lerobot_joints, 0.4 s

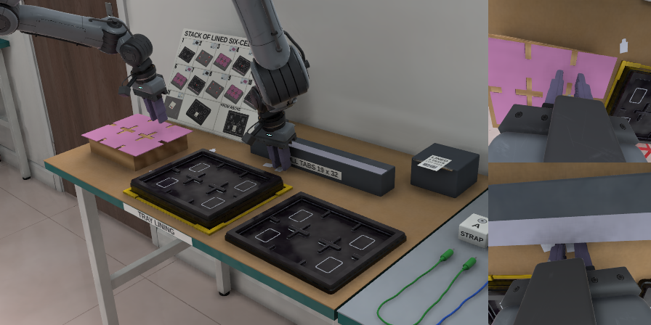R joints 10 15 -53 76 -16 -60 61, 381 -62 15, 22 3 -98, 13 -99 0, 20. L joints -27 40 -13 113 -38 -56 70, 268 299 102, 21 0 -98, 0 -100 0, 24. Torso joints 653. Base. Camera -727 -1087 732, 62 66 -42, 70 -71 -7
{"right_j1.pos": 10.3, "right_j2.pos": 15.3, "right_j3.pos": -53.0, "right_j4.pos": 75.8, "right_j5.pos": -16.5, "right_j6.pos": -59.6, "right_j7.pos": 61.3, "right_grip.pos": 21, "left_j1.pos": -27.2, "left_j2.pos": 40.1, "left_j3.pos": -13.0, "left_j4.pos": 112.6, "left_j5.pos": -37.7, "left_j6.pos": -55.7, "left_j7.pos": 70.0, "left_grip.pos": 25, "t1.pos": 653.0, "forward.pos": 0.0, "left.pos": 0.0, "turn_left.pos": 0.0}

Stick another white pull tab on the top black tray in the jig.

{"right_j1.pos": 10.4, "right_j2.pos": 15.7, "right_j3.pos": -54.0, "right_j4.pos": 76.0, "right_j5.pos": -15.4, "right_j6.pos": -59.2, "right_j7.pos": 61.2, "right_grip.pos": 18, "left_j1.pos": -27.2, "left_j2.pos": 40.2, "left_j3.pos": -13.0, "left_j4.pos": 112.6, "left_j5.pos": -37.8, "left_j6.pos": -55.7, "left_j7.pos": 70.0, "left_grip.pos": 25, "t1.pos": 652.9, "forward.pos": 0.0, "left.pos": 0.0, "turn_left.pos": 0.0}
